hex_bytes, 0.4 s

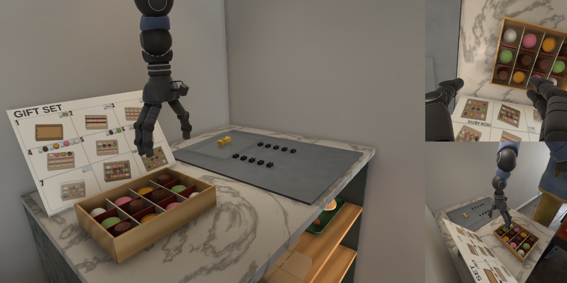R -141 214 704, -1 100 0, -59 -1 -81, 134, tips 0 -79 177, 15 78 178, -15 78 178. Base. Camera 1225, -2 30 95, 100 6 0

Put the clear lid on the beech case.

74E2CA8B98158002854BA80086380280072F7FB8007327FB800800800
